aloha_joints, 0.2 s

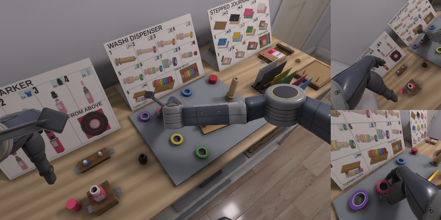R joints -18 73 -91 45 30 -74 137, 636 119 868, 38 32 -87, 64 -77 0, 26, tips 15 18 125, 15 75 126, 6 43 74, -10 40 66, -22 39 60. L joints 90 89 -46 101 91 -97 10, 392 423 1170, 0 0 -100, -100 0 0, 96, tips 15 12 123, 21 -106 124, 4 -106 125, -13 -107 122, -28 -104 102. Torso joints 573. Base. Camera 148 257 1507, 60 -18 -78, -33 -94 -3
[1.570, 1.560, -0.808, 1.757, 1.584, -1.687, 0.182, 1.00, 0.015, 0.012, 0.123, 0.021, -0.106, 0.124, 0.004, -0.106, 0.125, -0.013, -0.107, 0.122, -0.028, -0.104, 0.102, -0.308, 1.266, -1.583, 0.778, 0.525, -1.290, 2.383, 0.28, 0.015, 0.018, 0.125, 0.015, 0.075, 0.126, 0.006, 0.043, 0.074, -0.010, 0.040, 0.066, -0.022, 0.039, 0.060, 0.573, 0.000, 0.000, 0.000]

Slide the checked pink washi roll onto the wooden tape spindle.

[1.570, 1.560, -0.808, 1.757, 1.584, -1.687, 0.182, 1.00, 0.015, 0.012, 0.123, 0.021, -0.106, 0.124, 0.004, -0.106, 0.125, -0.013, -0.107, 0.122, -0.028, -0.104, 0.102, -0.307, 1.266, -1.583, 0.781, 0.526, -1.293, 2.383, 0.10, 0.016, 0.031, 0.122, 0.016, 0.063, 0.123, 0.006, 0.043, 0.071, -0.010, 0.040, 0.063, -0.021, 0.039, 0.058, 0.573, 0.000, 0.000, 0.000]
